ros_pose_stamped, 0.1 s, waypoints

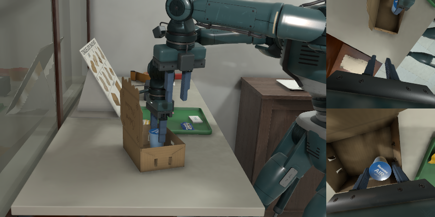R 516 -107 53, 0 1 -100, 6 -100 -1, 61. L 550 136 247, -3 -14 -99, -100 -7 4, 27. Base. Camera 839 919 471, -30 -91 -29, -95 30 4
right_pose: {position: {x: 0.5162, y: -0.1067, z: 0.0528}, orientation: {x: -0.999, y: -0.032, z: -0.001, w: 0.003}}
right_gripper: {position: 0.0613}
left_pose: {position: {x: 0.5503, y: 0.1360, z: 0.2470}, orientation: {x: 0.730, y: -0.680, z: 0.039, w: 0.062}}
left_gripper: {position: 0.0275}
base: {forward: 0.0000, left: 0.0000, turn_left: 0.000}

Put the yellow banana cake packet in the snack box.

right_pose: {position: {x: 0.5162, y: -0.1067, z: 0.0827}, orientation: {x: -0.999, y: -0.032, z: -0.001, w: 0.003}}
left_pose: {position: {x: 0.5505, y: 0.1351, z: 0.2463}, orientation: {x: 0.730, y: -0.680, z: 0.039, w: 0.062}}
base: {forward: 0.0001, left: -0.0002, turn_left: 0.000}
